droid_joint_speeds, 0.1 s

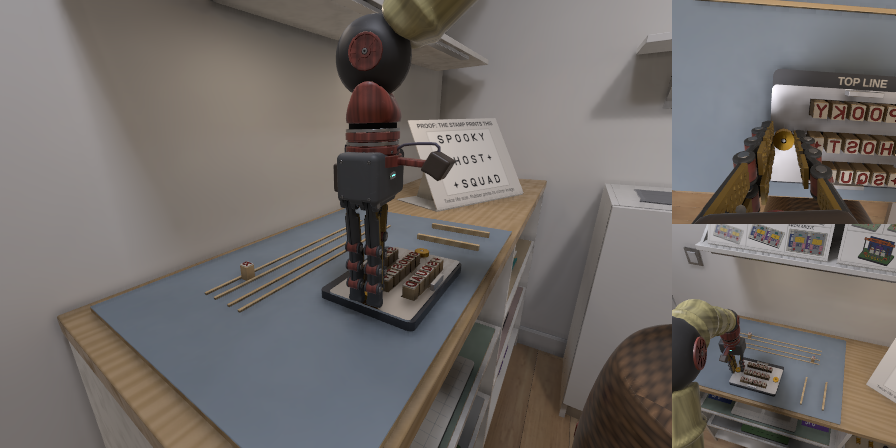R joints -42 -5 30 105 0 49 13, 375 304 51, 0 0 -100, 49 -87 0, 23. Torso joints 91. Camera 67 533 261, 83 -47 -31, -50 -86 -3

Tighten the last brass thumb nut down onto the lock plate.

[0.00, 0.01, 0.00, -0.01, 0.00, 0.02, 2.13, 0.89, 0.000]
